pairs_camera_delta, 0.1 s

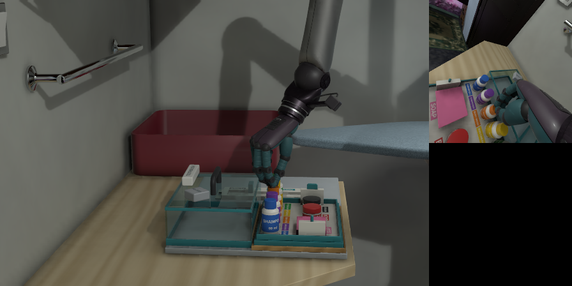R 125 79 1509, 2 97 23, -84 14 -52, 0, tips 15 44 123, 23 54 124, 6 53 124, -10 41 64, -21 40 57. Base. Camera 541, -2 -97 -23

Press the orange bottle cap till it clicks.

position x=+4 y=-20 z=+27 rotation rx=+0.2 ry=+0.1 rz=+0.0 thumb thumb_x=+0 thumb_y=-1 thumb_z=+0 index index_x=+1 index_y=+0 index_z=+1 middle middle_x=+0 middle_y=+0 middle_z=+0 ring ring_x=+0 ring_y=+0 ring_z=+0 little little_x=+0 little_y=+0 little_z=+0 | base forward=+0 left=+0 turn_left=+0.0
